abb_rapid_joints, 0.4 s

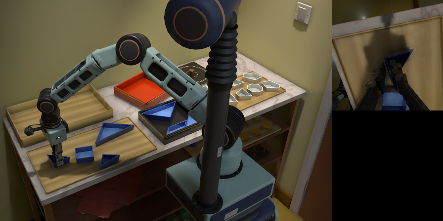R joints -28 53 24 81 -30 49 -31, 476 407 864, 8 1 -100, 99 6 8, 13. Torso joints 370. Base. Camera -622 629 1830, 69 -44 -58, -54 -84 1
MoveAbsJ [-28.4,52.9,24.4,81.0,-30.1,48.6,-30.6], vmax, fine, tool0;
g_MoveTo 13.0;
Set_torso [370.1];
Set_base [0.0,0.0,0.0];

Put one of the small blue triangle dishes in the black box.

MoveAbsJ [-28.7,53.7,24.0,81.2,-30.5,47.5,-30.2], vmax, fine, tool0;
Set_base [-0.1,-0.1,0.0];
